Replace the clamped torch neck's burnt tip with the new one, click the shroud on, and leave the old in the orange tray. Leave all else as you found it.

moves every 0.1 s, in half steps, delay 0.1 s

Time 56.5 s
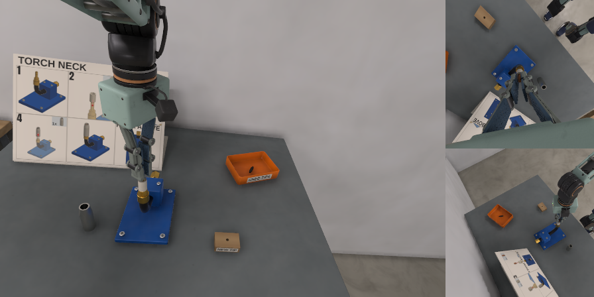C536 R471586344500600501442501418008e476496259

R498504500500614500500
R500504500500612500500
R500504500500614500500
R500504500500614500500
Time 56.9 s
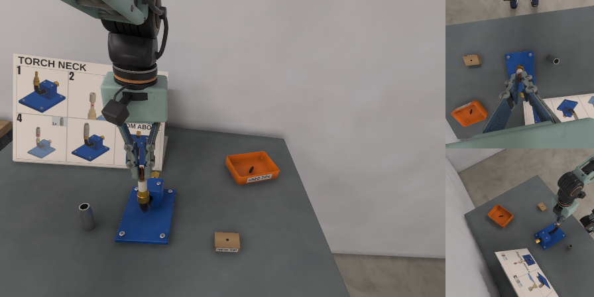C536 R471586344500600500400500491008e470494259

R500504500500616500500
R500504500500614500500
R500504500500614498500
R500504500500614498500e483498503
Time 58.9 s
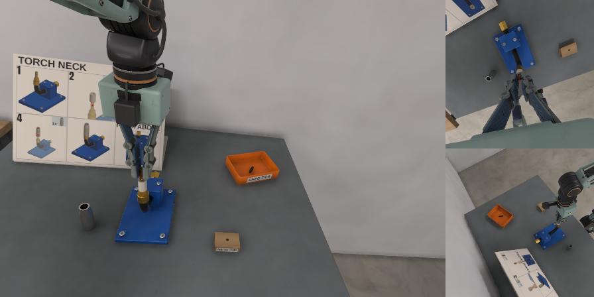C536 R471586345500600501600500492008e453493262

hold
hold
R500500500500492500500
R500500502500452500500
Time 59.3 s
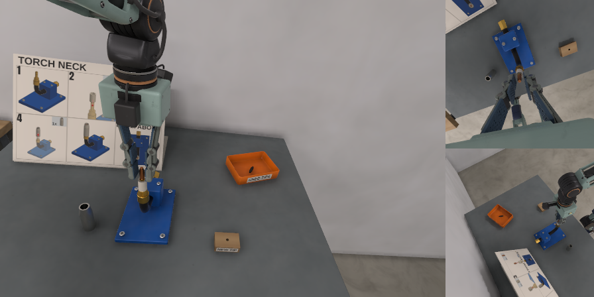C536 R471587344500600500600500492021e453493262

R500500500500410500500
R500498500500390502500
R500498500500388502500
R500500500500386502500
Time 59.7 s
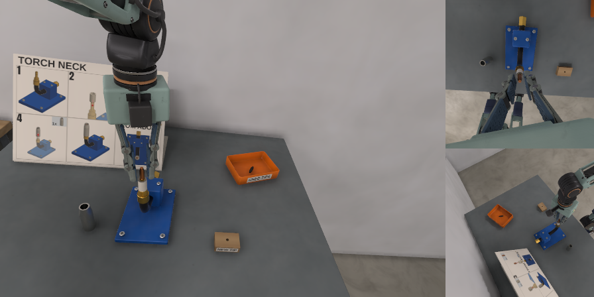C536 R471587344500600500588500547021e456493261

R498500500500386500500
R498500500500388500500
R500500500500388502500
R502500500500386502500
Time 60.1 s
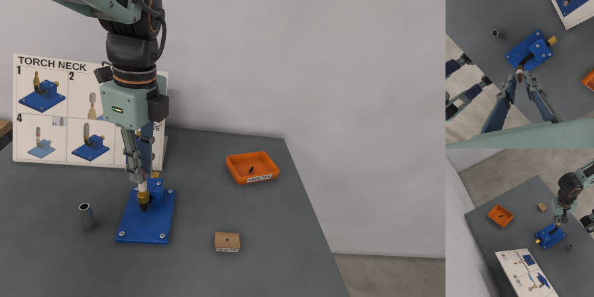C536 R471587344500600500521500598021e459493261

R502500500500386500500e527502496
R500500500500388500500
R500500500500386500500
R498500500500388500500
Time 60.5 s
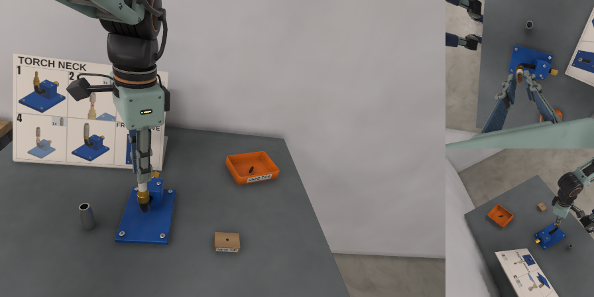C536 R471587344500600500439500579021e465493260

R500500500498388500500
R500500500498388502500
R500500500500388502500
R500500500500388500500
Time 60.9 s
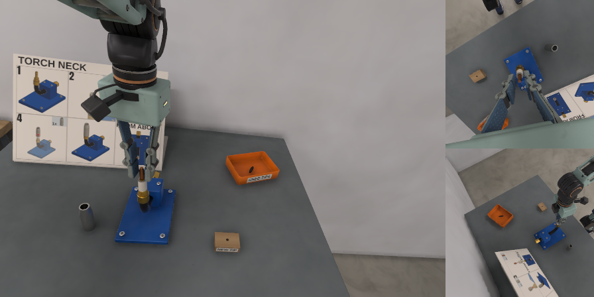C536 R471587344500600500400500505021e469494260

R500500500500388500500e529506499
R500500500500388500500
R502500498500388500500
R498500500500386500500
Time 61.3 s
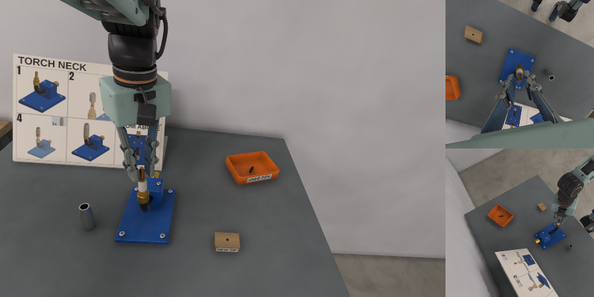C536 R471587344500600500431500428021e475495259

R498500500498388502500
R500500500498388500500
R502500500500386500500e533514499
R500500500500386500500
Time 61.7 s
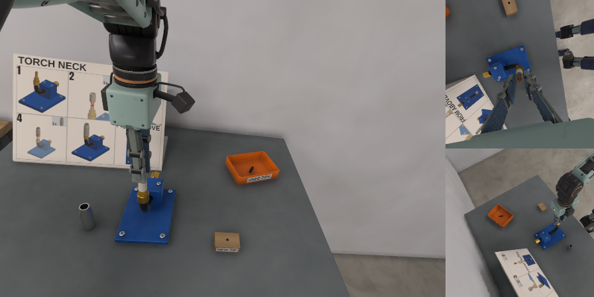C536 R471586344500600500510500401021e480497259

R502500500500388502500
R498500500500388502500
R500500500500386500500
R500500500500388500500
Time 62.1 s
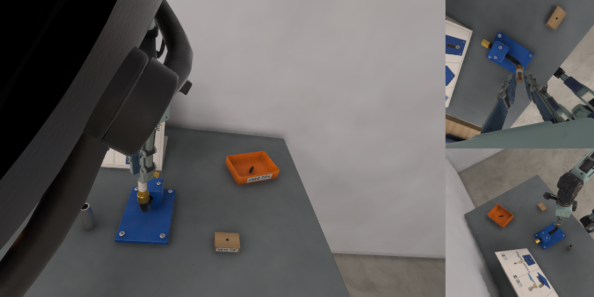C536 R471586344500600500582500443021e487500259

R500500500500396500500e532522503
R500500500500434500500
R500500500500478500500
hold
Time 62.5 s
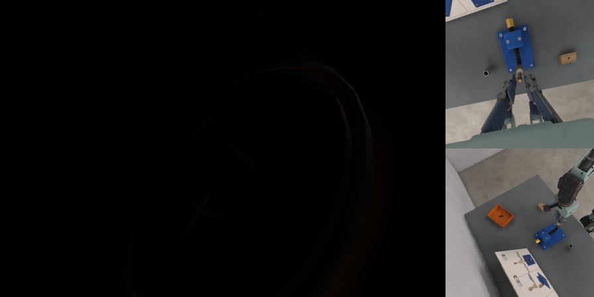C536 R471586344500600500599500511021e493504259

hold
R502500500500500500480
hold
hold
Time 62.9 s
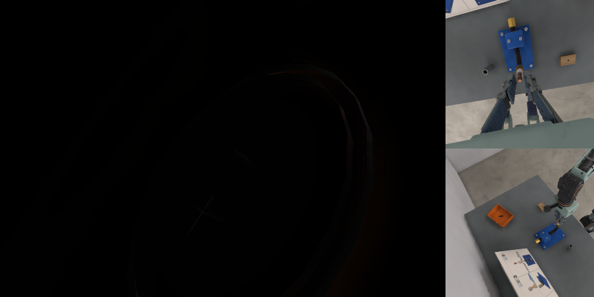C536 R471586344500600500599500512018e493504259

hold
hold
hold
R500500500500508500500
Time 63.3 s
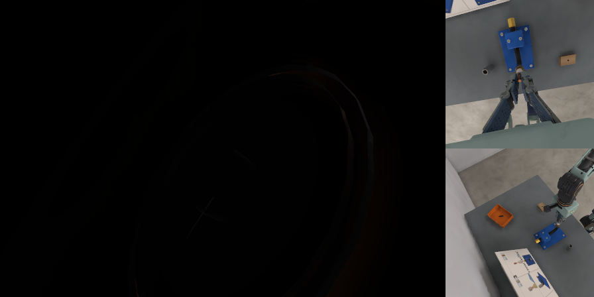C536 R471586344500600500599500512008e493504259

R500500500500548500500
R500502500500590500500
R500502500500610500500
R500502500500614500500
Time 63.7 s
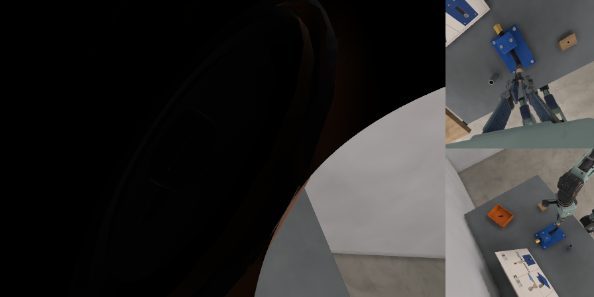C536 R471586344500600500594500467008e490502259

R500502500500612498500
R500502500500612498500
R500502500500612500500e478490500
R500502500500612500500
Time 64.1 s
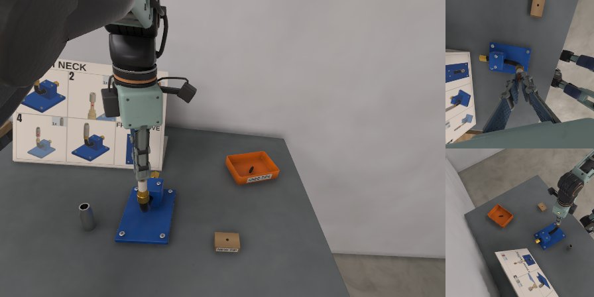C536 R471586344500600501535501406008e483498259

R500502500500612500500
R500502500498612500500
R500502500498612500500
R500502500500614498500
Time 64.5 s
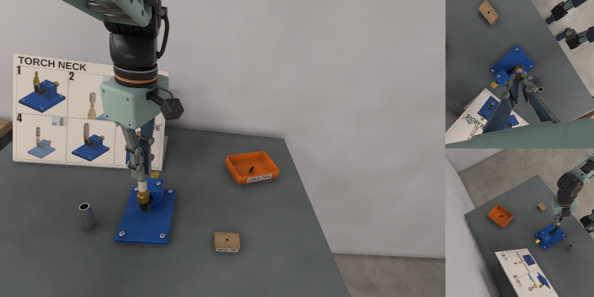C536 R471586345499600500452500412008e477496259

R500502500500612498500
R500502500500612500500
R500502498500614500500
R500502498500612498500e483496503
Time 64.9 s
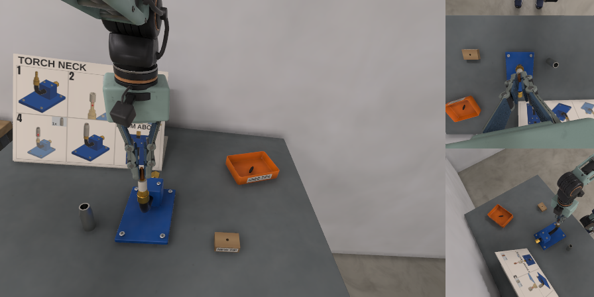C536 R471586345499600501402500480008e471494259

R500502500498612500500
R500502500500612500500
R500502498500612498500
R500502500500612498500
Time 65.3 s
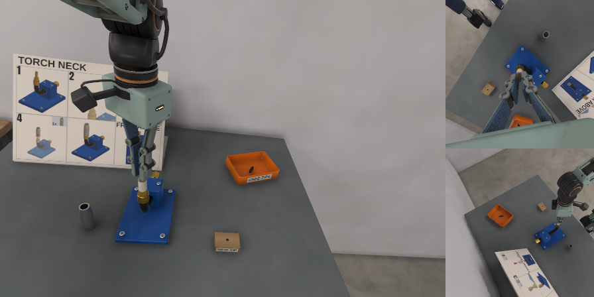C536 R471586345500600500421500562008e467493260

R500502500500610500500
R500502500500610500500
R498502500500612498500
R498502500500614498500
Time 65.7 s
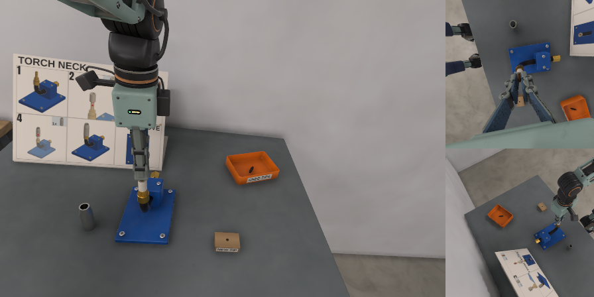C536 R471586345500600500494500600008e462493260

R500502500500614500500
R500502500500612500500
R500502500500612498500e485502504
R500504500500610498500
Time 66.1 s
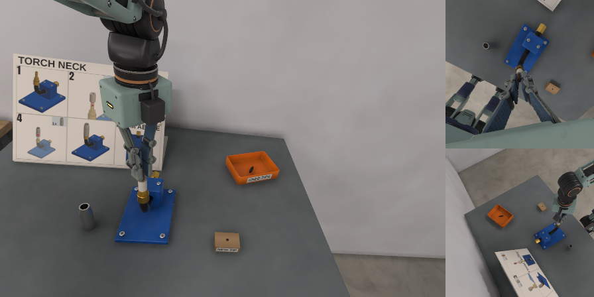C536 R471586345500600500573500568008e457493261

R500504500500612500500
R500504500500606500500
R500502500500566498500
R500502500498522498500
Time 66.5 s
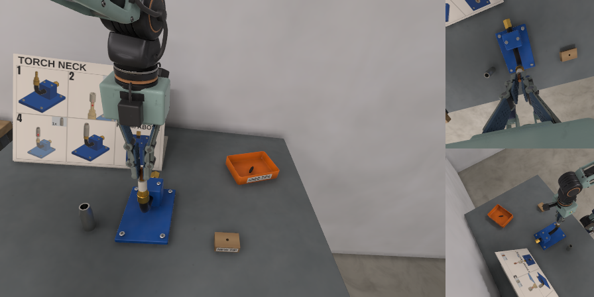C536 R471586345500600501600500497008e453493262

hold
hold
R500502500500498500515
R500502500500498500511
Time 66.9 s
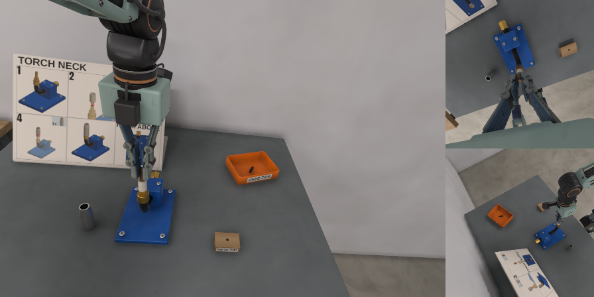C536 R471586345500600500600500492008e452493262

hold
hold
R500500502500492500500
R500500500500452500500
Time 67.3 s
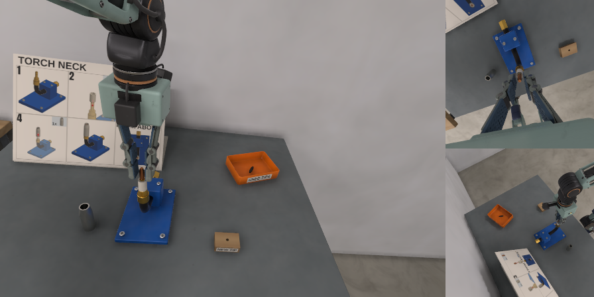C536 R471587345500600500600500494020e452493262

R500500500500410500500
R502500500500392502500
R500500500500388502500
R500500500500388500500
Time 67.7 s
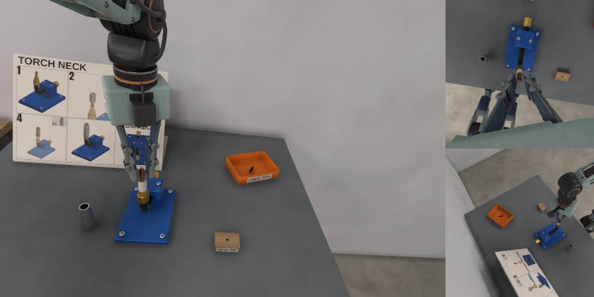C536 R471587345500600500582500558020e455493262

R500500500500388500500
R500500500500386500500
R500500500500388502500e527500496
R500500500500386502500
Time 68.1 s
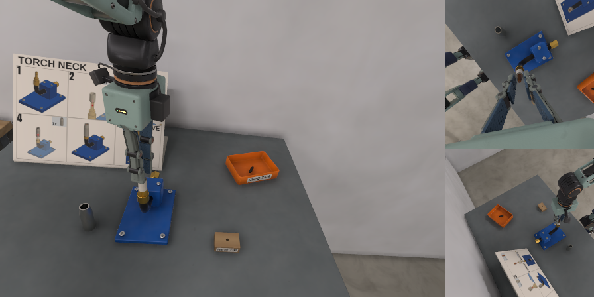C536 R471587345500600500510500600020e459493261

R502500500500386500500
R500500500500386500500
R498500500498388500500
R500500500498390500500
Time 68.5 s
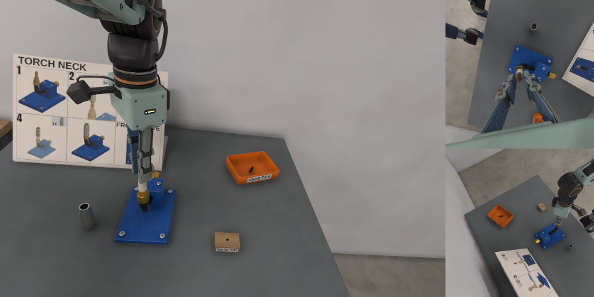C536 R471587345500600500430500572020e465493260

R500500500500388502500
R500500500500388502500e529504497
R500500500500388500500
R500500500500388500500
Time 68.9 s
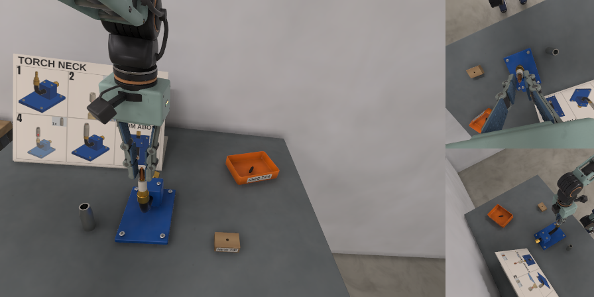C536 R471587345500600500400500494020e470494260

R500500500500388500500
R500502500500386500500
R500502500498386500500
R500500500498388500500e531512499
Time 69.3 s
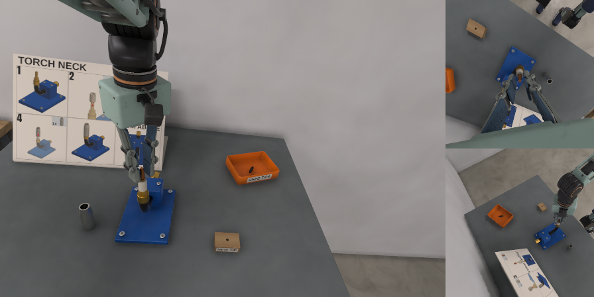C536 R471587344500600500440500420020e475495259

R500498500500388502500
R502500500500388502500
R500500500500388500500
R498500500500388500500
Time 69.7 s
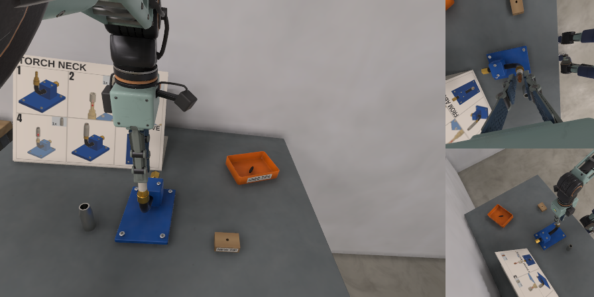C536 R471587344500600500521500402020e481498259

R500500500500388500500
R500500500500388500500
R500500500500388500500e534520501
R500500500500386500500
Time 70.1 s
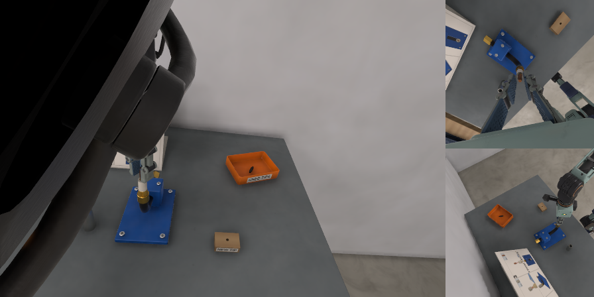C536 R471587344500600500588500452020e487500259

R502502500500394500500
R500500500500436500500
R500500500498480500500
R500500500
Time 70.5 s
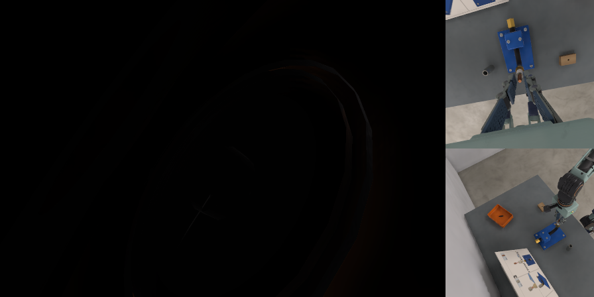C536 R471587344500600500599500512020e493504259

R500502500500500500500
hold
hold
R500498500500500500480
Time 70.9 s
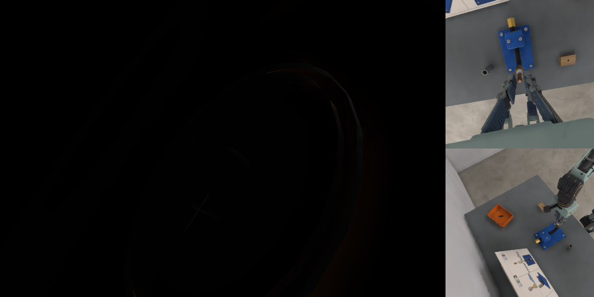C536 R471587344500600500599500512020e493504260

hold
R500500500
hold
hold
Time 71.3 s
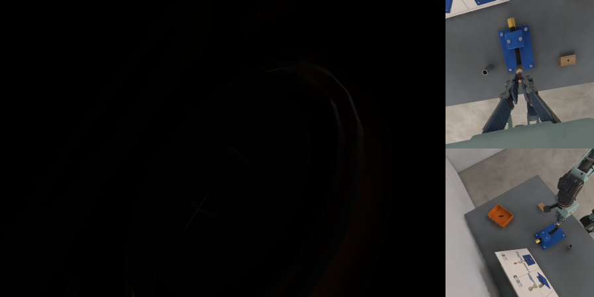C536 R471587344500600500599500512009e493504260

hold
R500500500500508500500
R500502500500548500500
R500502500500590500500
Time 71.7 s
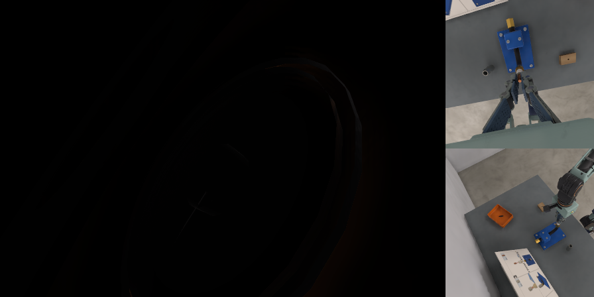C536 R471587344500600500600500505008e492504260

R500502500500610500500
R500502500500612500500
R500502500500614500500e474486498
R500502500500614500500
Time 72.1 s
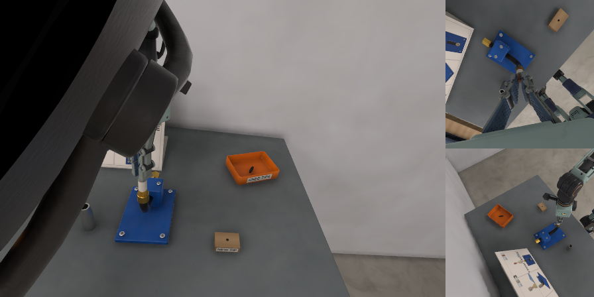C536 R471587344500600500571500430008e486500259

R500502500500612500500
R500502500500610498500
R500502500500612498500
R500502500500614500500
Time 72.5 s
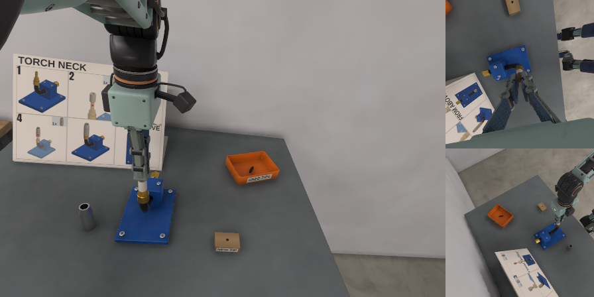C536 R471587344500600500493500400008e480497259

R500502500500612500500
R500502500498610498500e479494503
R500502500498610498500
R500502500500612500500
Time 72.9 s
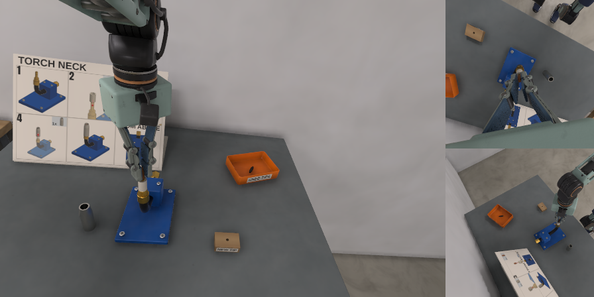C536 R471587344500600500420500440008e474495259

R500502500500614500500
R500502500500612498500
R500502500500612498500
R500502500500612500500
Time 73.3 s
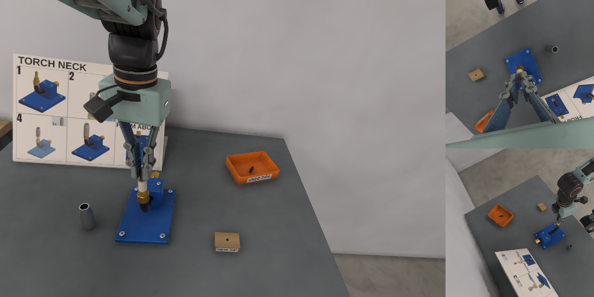C536 R471587344500600500403500523008e469494260

R500502500500612500500
R500502500500612498500
R500504500500612498500e485498504
R500504500500612500500
